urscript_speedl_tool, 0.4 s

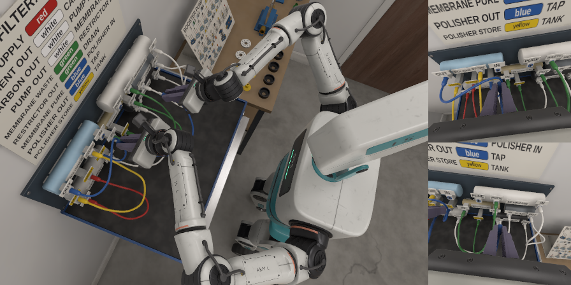R -71 789 475, -64 71 29, 41 0 91, 11. L -195 803 311, -66 71 25, 36 0 93, 12. Base. Camera 1030, 9 92 37, 100 -10 0

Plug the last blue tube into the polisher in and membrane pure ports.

speedl(in_tool([0.024, -0.004, -0.003, 0.07, 0.00, -0.07]), a=5) # right
rq_move(255) # right
speedl(in_tool([0.011, 0.001, 0.012, 0.00, 0.02, 0.00]), a=5) # left
rq_move(255) # left
set_base([0.000, 0.000, 0.000])
